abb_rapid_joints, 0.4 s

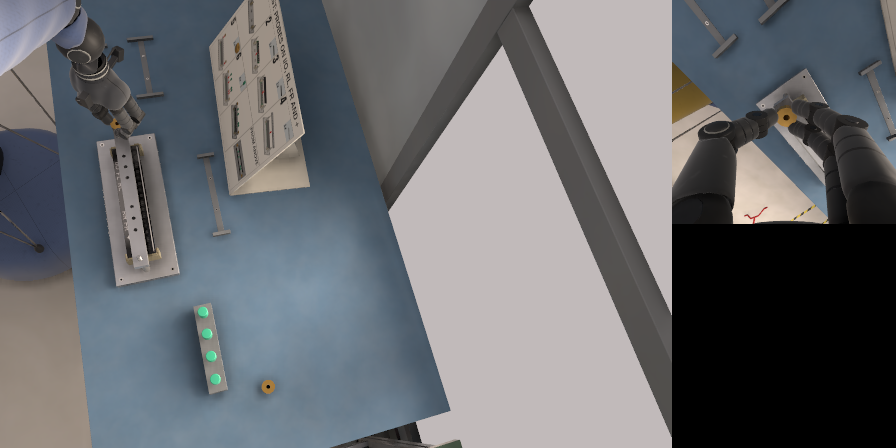R joints 128 28 -126 136 -56 13 -149, 527 -111 972, -1 0 -100, 94 -34 -1, 14, tips 0 -19 176, 15 18 178, -15 17 178. Torso joints 650. Base. Camera 876 -682 2002, 13 36 -93, 99 6 16
MoveAbsJ [128.4,28.2,-126.0,136.0,-55.9,13.1,-149.1], vmax, fine, tool0;
g_MoveTo 13.6;
Set_thumb [0.0,-18.7,175.6];
Set_index [15.2,18.3,177.5];
Set_middle [-15.2,16.5,177.6];
Set_torso [650.5];
Set_base [0.0,0.0,0.0];

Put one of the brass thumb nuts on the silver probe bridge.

MoveAbsJ [128.1,28.1,-126.6,136.2,-55.6,11.8,-162.8], vmax, fine, tool0;
g_MoveTo 0.0;
Set_thumb [0.0,-2.1,168.7];
Set_index [15.2,5.1,172.9];
Set_middle [-15.2,2.7,172.4];
Set_base [-0.1,0.0,0.0];
